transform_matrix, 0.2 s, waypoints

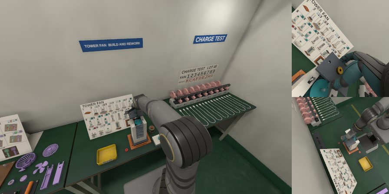R 499 23 272, 0 -3 -100, 100 -1 0, 69, tips 12 1 105, 20 81 105, 5 83 106. Base. Camera 21 128 777, 75 -29 -60, -36 -93 0
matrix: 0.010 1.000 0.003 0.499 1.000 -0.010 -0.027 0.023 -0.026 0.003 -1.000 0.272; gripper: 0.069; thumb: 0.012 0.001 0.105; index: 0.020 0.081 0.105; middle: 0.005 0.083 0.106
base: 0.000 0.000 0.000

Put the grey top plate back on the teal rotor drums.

matrix: 0.017 1.000 0.016 0.467 0.998 -0.017 -0.055 0.024 -0.054 0.017 -0.998 0.270; gripper: 0.054; thumb: 0.014 0.022 0.104; index: 0.019 0.067 0.106; middle: 0.005 0.077 0.106
